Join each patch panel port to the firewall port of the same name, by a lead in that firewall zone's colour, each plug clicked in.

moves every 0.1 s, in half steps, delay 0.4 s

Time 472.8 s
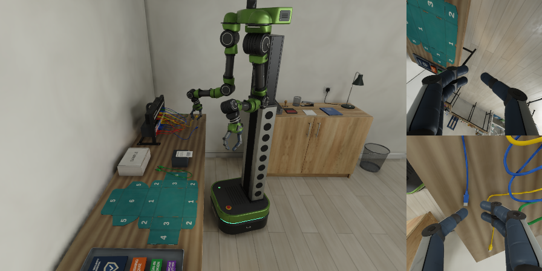C528 R482712732485599507406483529022t500480646i512519647m488519646e549632698 L540670528476588459593533517022t500520646i512481647m488481647e595627611

R502502500
hold
hold
hold
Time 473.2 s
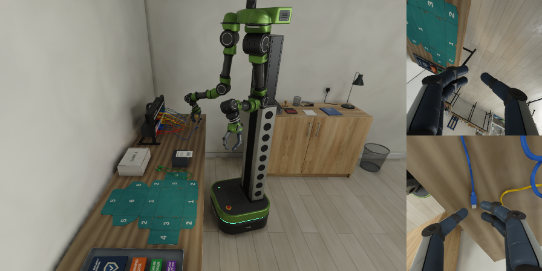C528 R484720731500600508410496544022t500480646i512519647m488519646e541631701 L540670528476588459593533517022t500520646i512481647m488481647e595627611

hold
hold
hold
R500502500
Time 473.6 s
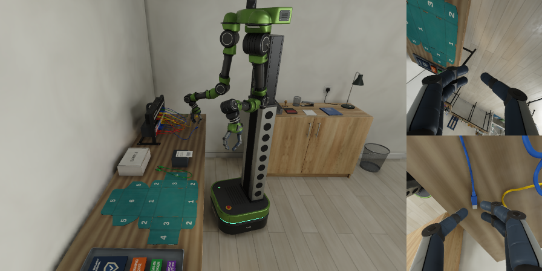C528 R484720731501600508411497546022t500480646i512519647m488519646e540631702 L540670528476588459593533517022t500520646i512481647m488481647e595627611

hold
hold
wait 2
R498516498
R496534494500502502500
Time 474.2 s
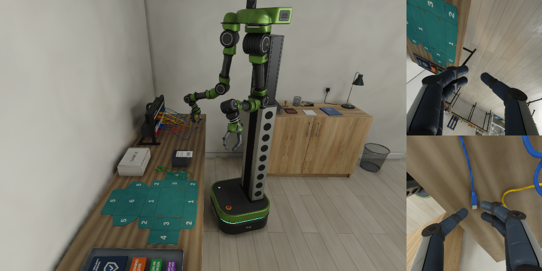C528 R484721731501600508411497546022t500480646i512519647m488519646e539631702 L540670528476588459593533517022t500520646i512481647m488481647e595627611

R495550492
R496556494
R498552496
R500542498
R502526498500502500500
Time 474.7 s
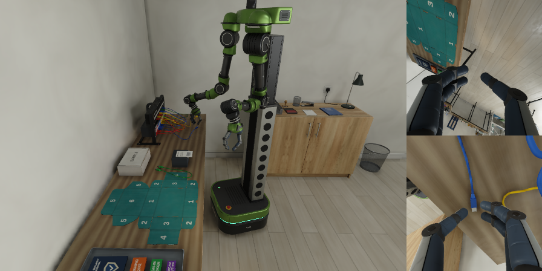C528 R483724731501600508411497546022t500480646i512519647m488519646e538631703 L540670528476588459593533517022t500520646i512481647m488481647e595627611

hold
hold
hold
Rt500505500i500495500m500496500
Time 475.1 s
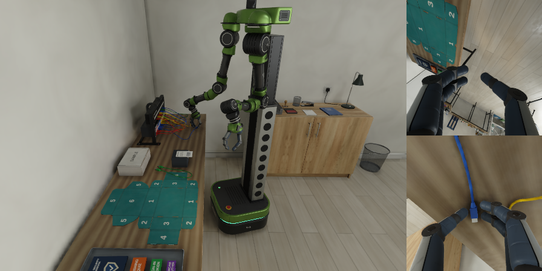C528 R482732730501600508412497547022t500480646i512519647m488519646e534630704 L540670528476588459593533517022t500520646i512481647m488481647e595627611

Rt500505500
Rt500506500i500494500m500495500
Rt500506500i500494500m500495500
Rt500506500i500494500m500495500
Rt500500499i500494500m500501500
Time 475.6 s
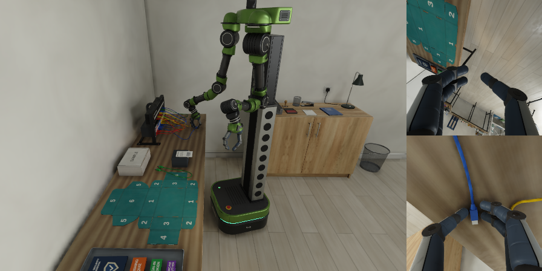C528 R483733730501600508412497547020t500481646i512518647m488518646e533630705 L540670528476588459593533517022t500520646i512481647m488481647e595627611

Rt500504498i500497499m500497499
Rt500512495i500492496m500491497
R502502500t500517493i500488494m500487495
Rt500517492i500487494m500487495
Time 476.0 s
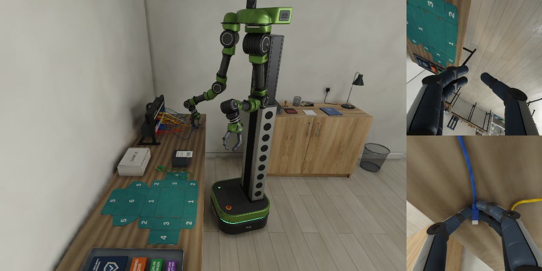C528 R483733730501600508412497547009t500487646i512512647m488514647e533630705 L540670528476588459593533517022t500520646i512481647m488481647e595627611

Rt500516493
hold
hold
R500484496500496502500
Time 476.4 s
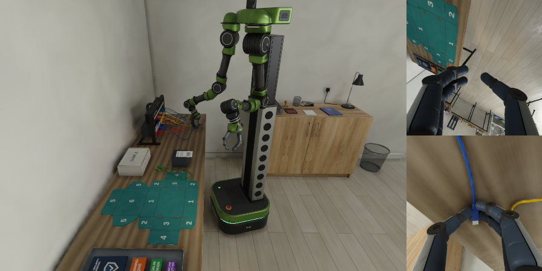C528 R482733730501600508412497547007t500488645i512510647m488514647e533630705 L540670528476588459593533517022t500520646i512481647m488481647e595627611

R501466490500492502500
R502442476502482504500
R503424462501470508500
R506412444503458514500
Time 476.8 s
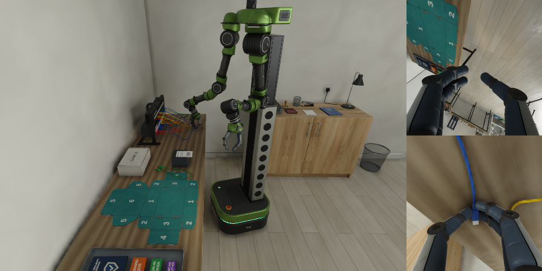C528 R482733730501600508412497547006t500489645i512510647m488514647e533630705 L540670528476588459593533517022t500520646i512481647m488481647e595627611

R507408430502448522500
R503408420504440526500
R496410414504436526500
R486416407504432524500
